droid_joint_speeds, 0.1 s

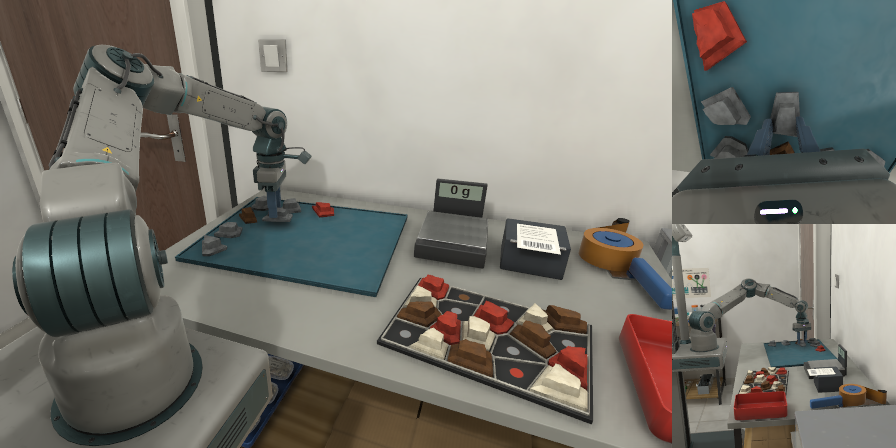R joints -45 64 -59 81 57 67 52, 649 131 45, 0 0 -100, -96 -27 0, 32. Torso joints 525. Base. Camera -179 -363 455, 84 33 -43, 36 -93 -1

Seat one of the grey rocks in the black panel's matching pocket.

[0.14, -0.28, -0.06, 0.42, -0.12, -0.09, -1.37, 1.00, -0.008, 0.000, 0.000, 0.00]
